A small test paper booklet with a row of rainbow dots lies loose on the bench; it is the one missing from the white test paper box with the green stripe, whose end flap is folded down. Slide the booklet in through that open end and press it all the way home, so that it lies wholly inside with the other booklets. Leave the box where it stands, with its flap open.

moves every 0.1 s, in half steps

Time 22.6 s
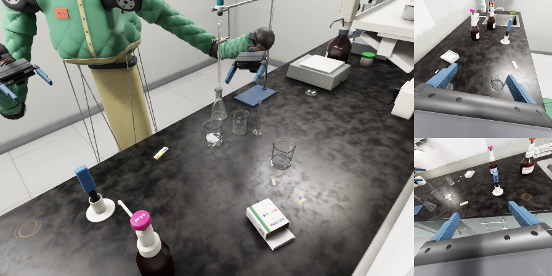C538 R347597446574544449441507420110e240662533 L525605462453544424423522560110e508626613

R498498502 L498496502
L507510514496500500500
L522530533492500498500
L537552558484496493500
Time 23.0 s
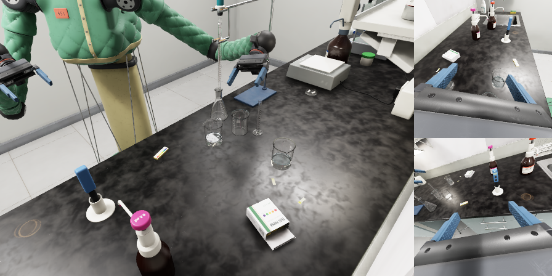C538 R347597446574544449441507420110e240662533 L528609466454542422423525559110e505629615

R498496504 L546564576477492487500
L541568594475486479500
L529560606475482471500
L506546614478484467500
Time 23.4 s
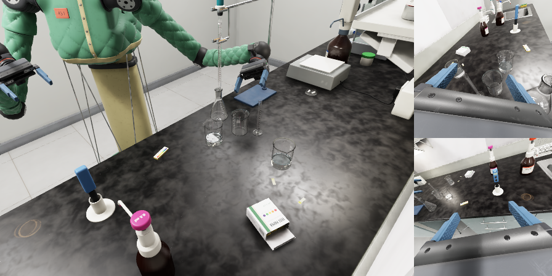C538 R347597447574544449441507420110e240662533 L536623486469534411424548545110e483642627

L484534623482488463500
L462516622488492463500
R498498502 L442504615492498464500
L423494606494506466500
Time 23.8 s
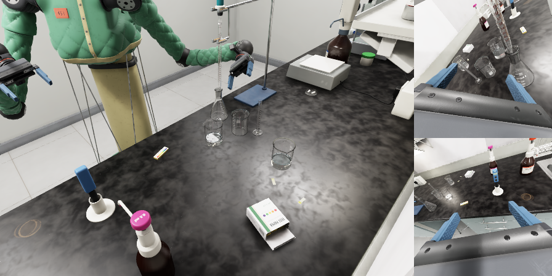C538 R347597447574544449441507420110e240662533 L527627511481532407439570537110e456648645

L407486595496512466500
L394484575498516466500
L379486554496518464500
L375494516494520466500
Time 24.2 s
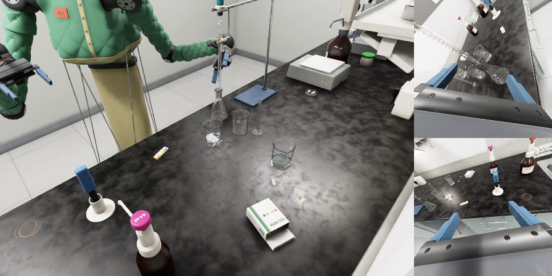C538 R347597447574544449441507420110e241662533 L504625525481535408463584540110e433645658

L377504476494518468500
L389512434491516472500e446534467
L405514407487512473500e459550442
L423508392485506477500e474556427
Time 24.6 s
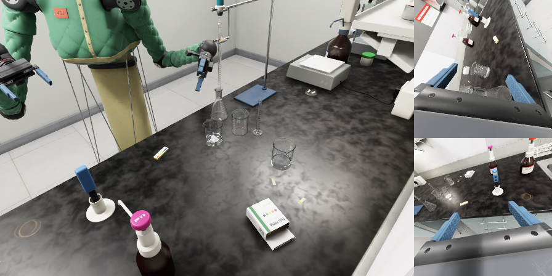C538 R347597446574544449441507420110e241662532 L483627510479533408486592536110e420651653

L438502385487500479500e482558417
L450492379485496479500e489560401
L464484376485492479500e492560389
L480472373485488479500e494562372
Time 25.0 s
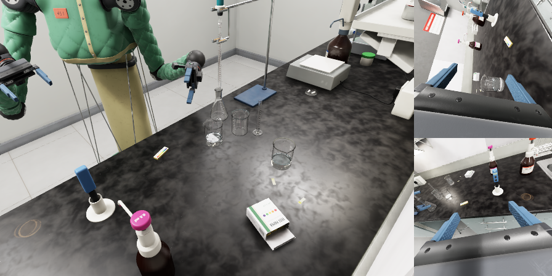C538 R347597446574544449440507420110e241662532 L473626484487525404499597526110e416664633

L500460374487480481500e493560357
L526448379487472481500e490556339
L548440390489466483500e483548327
L567432401491462490500e475538313
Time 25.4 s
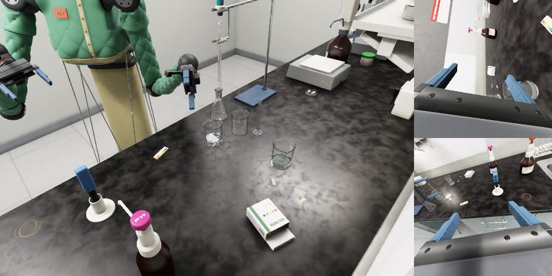C538 R347597446574544449440507420110e241662532 L478617462506518402507598519110e414675602

L578428416490458496500e473524312
L588424426490454499500e504510342
L593422433488450505500e539500364
L601426437485448513500e554492373
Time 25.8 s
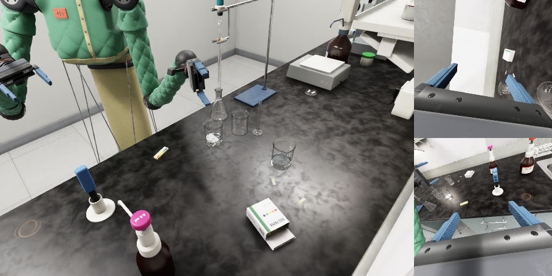C538 R347597446574544449441507420110e241662533 L498600443541511409501599512110e416678569

L607438437483448521500e549486368
L607454435481450525500e519476353
L605476433479456527500e472468332
L600500429477462529500e439458323
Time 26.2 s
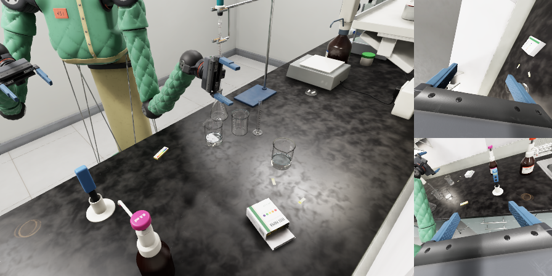C538 R347597446574544449440507420110e241662533 L520593428566509425482598495110e420674540

L600516423476464531500e429442320
L600532423476464531500e431428326
L596546427476464531500e436418339
L592562427478464533500
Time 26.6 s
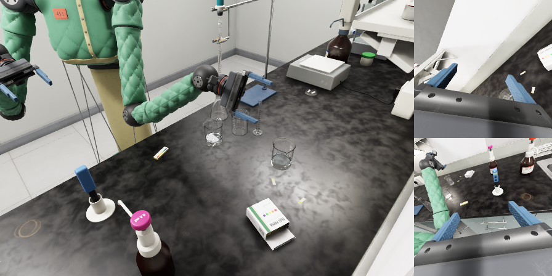C538 R347597446574544449441507420110e241662533 L541600412580513442465590472110e408661506

L582574430482464533500
L567588433486466533500e449382355
L541604436494468538500e456378372
L513614435498472542500e464378386
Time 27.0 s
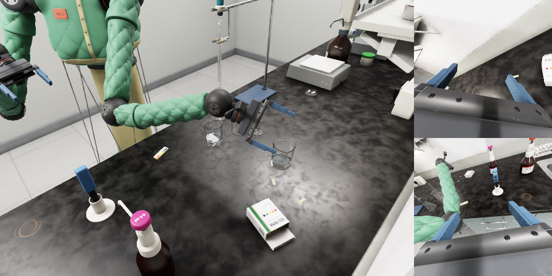C538 R347597446574544449440507420110e241662533 L553617399587527458455579458110e398638477

L478610427497478550500e471384402
L456602422495484556500
L452584425491488564500
L455570430489490568500
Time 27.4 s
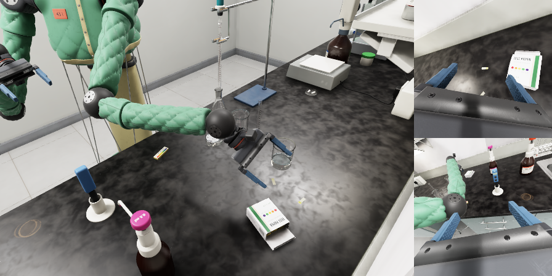C538 R347597446574544449441507420110e241662533 L545640381571562467432550447110e394617460

L461558432490494572500
L467552438496500570500
L471540444505508566500
L472530453511514557500
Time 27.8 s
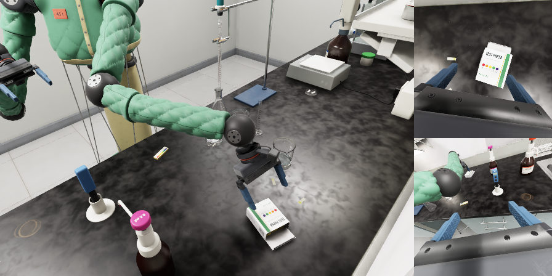C538 R347597446574544449441507420110e241662533 L538650367535587466416513448110e407597449

L478516467512516543500
L483508479510514531500
L490500494
L496494502502502504500
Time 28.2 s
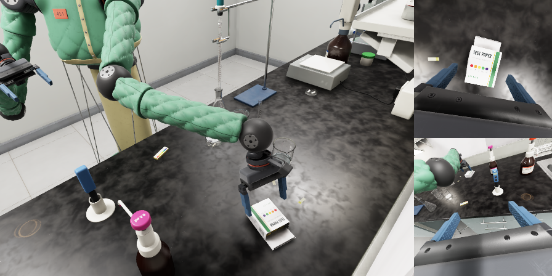C538 R348597446574544449441507420110e241662533 L536653363516594470411501455110e420590446

hold
hold
hold
hold
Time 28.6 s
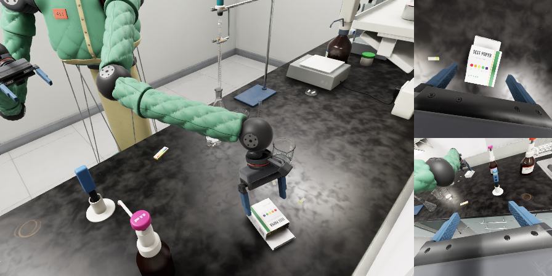C538 R347597446574544449441507420110e241662533 L536653363516594470411500455110e420590446

L498494504
hold
hold
hold
hold
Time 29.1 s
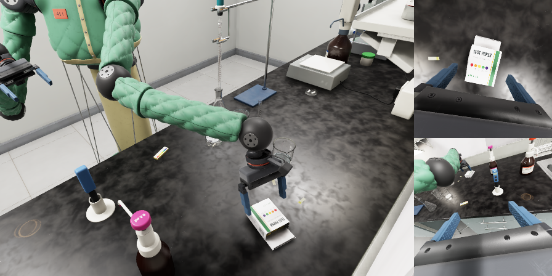C538 R347597446574544449441507420110e241662533 L536652363516594470411500455110e420590446

hold
L500494504e510470491
Le509442480
Le509428478
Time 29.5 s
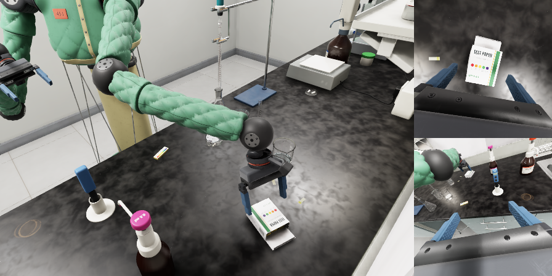C538 R347597446574544449441507420110e241662533 L536652363516594470411500455110e419583444

Le515434483
L498494502e521434485
Le527438487
Le526438491
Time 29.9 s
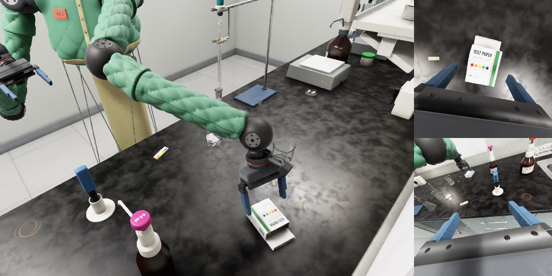C538 R347597446574544449441507420110e241662533 L536653363516594470411500455110e420568440

Le530438494
Le534442496
Le540446498
Le544448500
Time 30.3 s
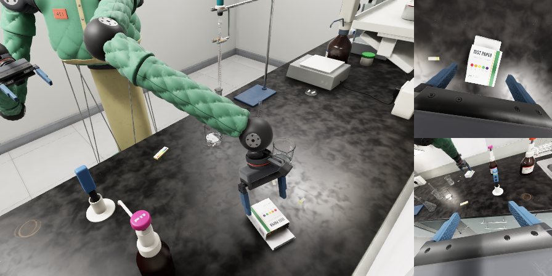C538 R347597446574544449441507420110e241662533 L536653363516594470411500455110e425552439

Le538458504
hold
hold
L496494502
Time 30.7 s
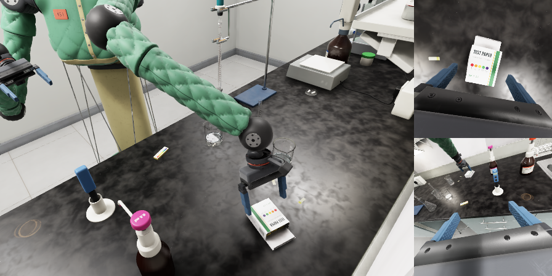C538 R347597446574544449441507420110e241663533 L536652363516594470411501455110e429545439

hold
hold
L504508492
L511524483498500502497e538548510
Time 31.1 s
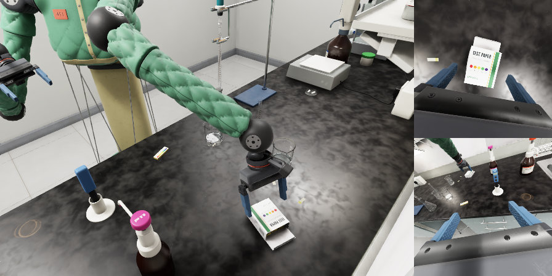C538 R347597446574544449441507420110e241663533 L536653362516594470411500455110e430546439

L511538481e548556510
L509540482
L505540488500500500497
L500532496
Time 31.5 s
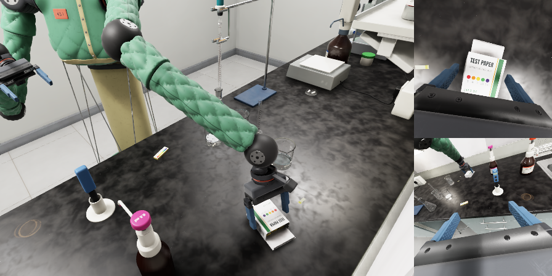C538 R348597446574544449441507420110e241662533 L539663358515594470411499455104e436554441

L496522500
L498514504498500498497
hold
L498498502498500500497
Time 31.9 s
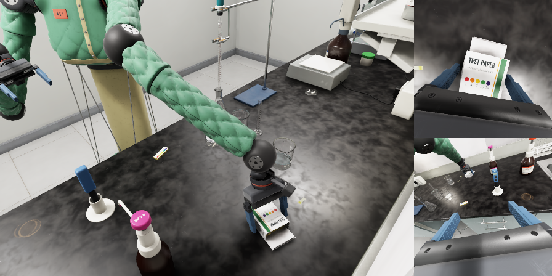C538 R347597446574544449441507420110e240662533 L538667358515594469411500455098e437558441

hold
L498496502500500500497
L500494504
L498494504500500500497
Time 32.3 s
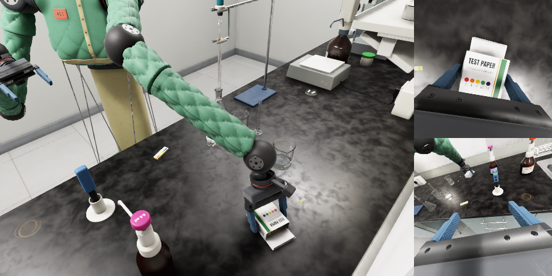C538 R347597446574544449441507420110e240662533 L538667358515594469411500455095e437558441

hold
L498494502500500500497
hold
L498494504500500500497
